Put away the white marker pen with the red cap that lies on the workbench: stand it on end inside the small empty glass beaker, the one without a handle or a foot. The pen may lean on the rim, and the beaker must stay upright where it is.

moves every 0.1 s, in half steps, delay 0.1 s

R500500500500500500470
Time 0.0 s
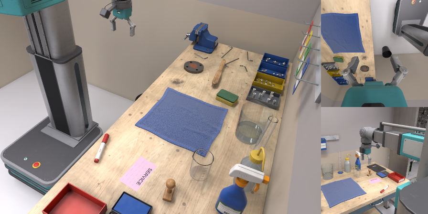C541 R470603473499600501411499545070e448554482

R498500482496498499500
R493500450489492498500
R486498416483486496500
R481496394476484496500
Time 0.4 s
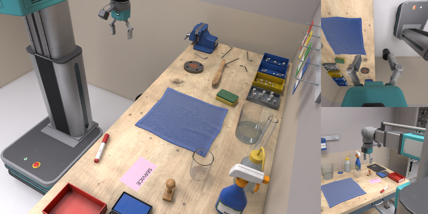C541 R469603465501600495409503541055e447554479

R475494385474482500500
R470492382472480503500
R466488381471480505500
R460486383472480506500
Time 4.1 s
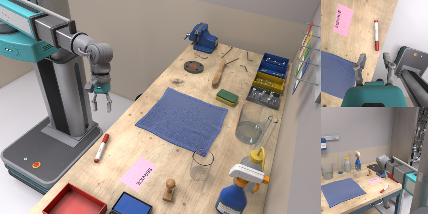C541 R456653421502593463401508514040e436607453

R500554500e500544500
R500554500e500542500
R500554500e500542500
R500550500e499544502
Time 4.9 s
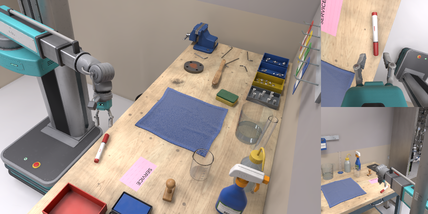C541 R456672420502592461401508513040e436626454

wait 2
R499500502
R499510502e499510502
R500526500e500528500
R501542498e499538497
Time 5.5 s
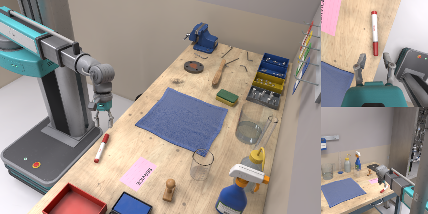C541 R456673421502592461401508514040e436628454

R498552499e501544496
R498554499e499544497
R500550500e501544498
R500540500e499542504
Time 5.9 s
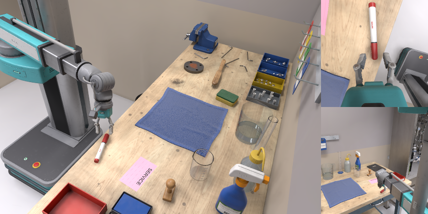C541 R456683420502592462401508514040e436638454

R500522500e499524504
hold
hold
hold
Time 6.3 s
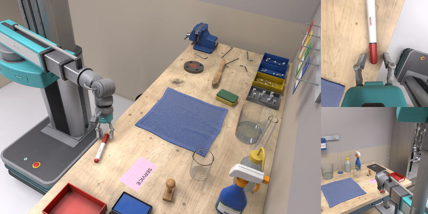C541 R456688420502592461401508514040e436643454

hold
R500500500500500500460
hold
hold
hold
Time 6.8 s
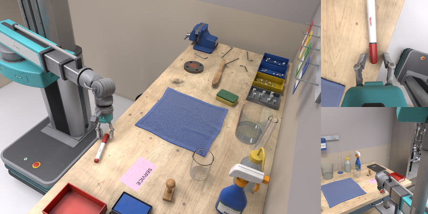C541 R456688420502592461401508514036e436643454

hold
hold
hold
hold
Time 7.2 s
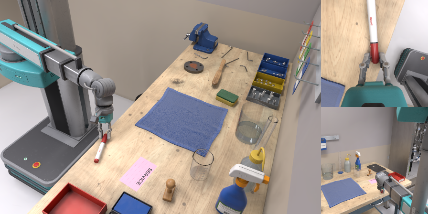C541 R456688420502592461401508514020e436643454

hold
hold
R500498500
R500490500e499490502
R500476500e499476502
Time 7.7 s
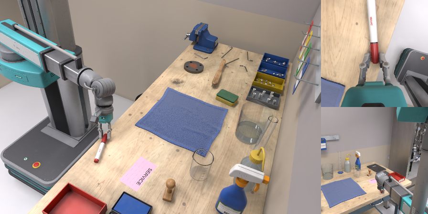C541 R456688420502592461401508514019e436643454

R499462502e499464502
R499452502e498458503
R500442500e498456506
R500444500e499456504
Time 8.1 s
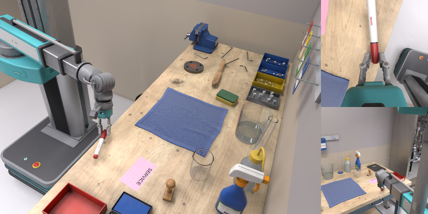C541 R456681421502592461401508513019e436636454

R500444500e499456502
R500444500e499456502
R500446500e500456500
R500446500e500458500
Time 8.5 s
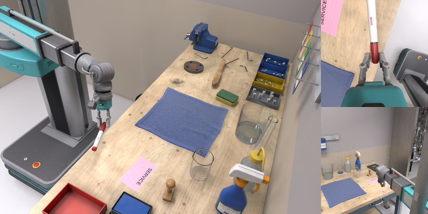C541 R456670421502591459401508513019e435626455

R498444499e500456500
R498444499e499456502
R500446500e500456500
R500450500e501456498
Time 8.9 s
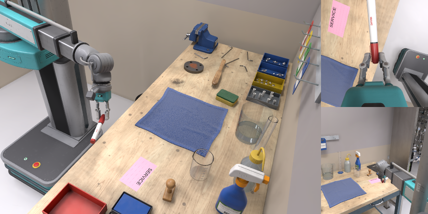C541 R456660421502591459401508513019e435616455

R500460500e502458494
R500474500e501472496
hold
hold
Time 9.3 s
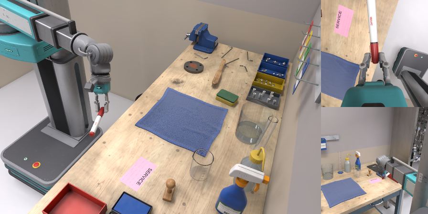C541 R456652421502592461401508513019e436607454

R527498489495510489500
R556492477493522478500
R582490466493530467500
R599486460494534455500
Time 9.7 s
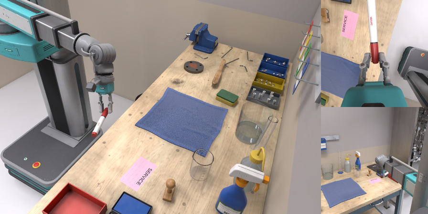C541 R462651418506591458404516521019e439607453

R604484458497536450500
R601484459503534449500
R599482460508532448500
R596482460514530447500
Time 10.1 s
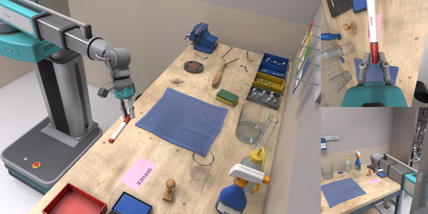C541 R484649409524585453424547544019e452607446

R595482462520526448500
R594480463524524449500
R591480464529524449500
R591480464534522453500
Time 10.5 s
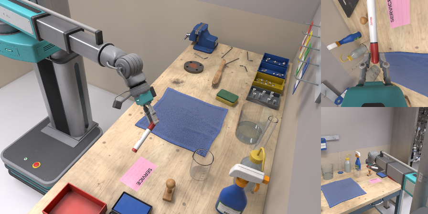C541 R505645401546577456457563565019e463607436

R590480466537518455500
R585480465540516457500
R582480466545516460500
R582480466549514465500
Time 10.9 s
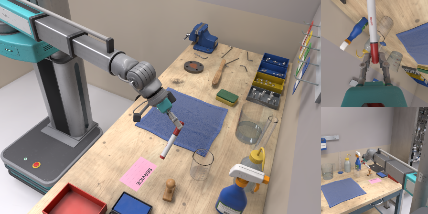C541 R525641393565569468489550586019e474607423

R583480468551510469500
R576480471551508474500
R560482477542506480500
R540488483529504488500
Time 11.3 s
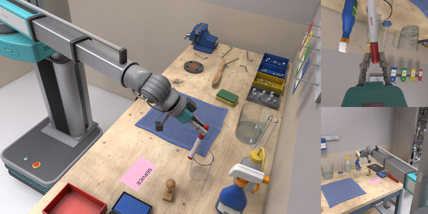C541 R543637386578561487505515599019e486607408

R519492493516502494500
hold
hold
hold
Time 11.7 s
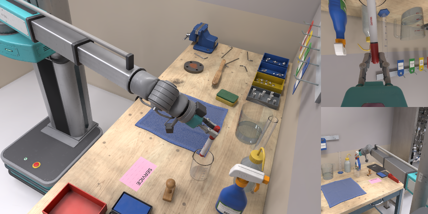C541 R548635384582557494508500600019e490607403

R500502500
R500508500e500508500
R500522500e500522500
R501538498e500536500
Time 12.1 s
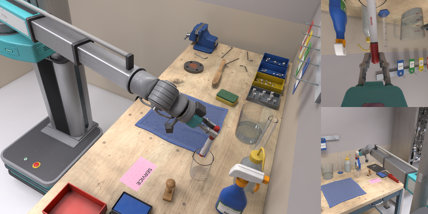C541 R548636384582557494508500600019e490608403

R501550498e503544499
R500558500e504544501
R499556502e503544499
R500550500e500544500
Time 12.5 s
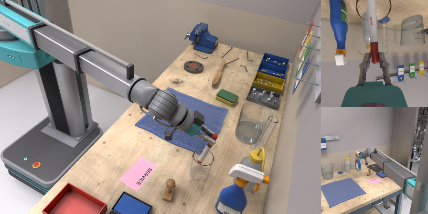C541 R548646384581558493508500600019e490617403

R498548499e500542500
R498550499e500544500
R500546500e500544500
R500536500e497542501
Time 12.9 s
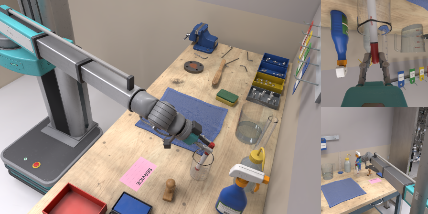C541 R548656384581559493508500600019e490627402

R500522500e497526501
hold
hold
hold
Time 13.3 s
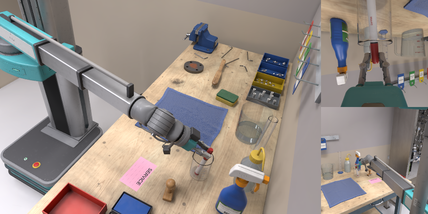C541 R548661384582557493508500600019e490633402

hold
R499498502500500500527
hold
R500500500
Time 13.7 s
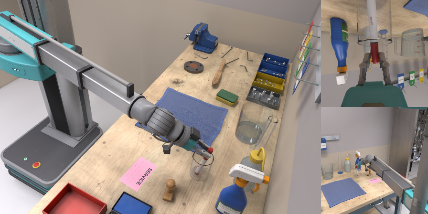C541 R548661384582557493508500600020e490633403

hold
hold
hold
R494498501500500500524
